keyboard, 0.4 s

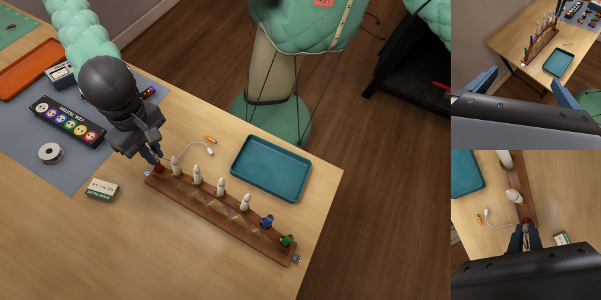R -126 538 284, 22 97 -13, -52 0 -85, 13. L 438 345 187, -75 63 -21, -3 28 96, 110. Camera 680, 6 87 49, 100 -7 0

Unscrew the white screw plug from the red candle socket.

R> z15
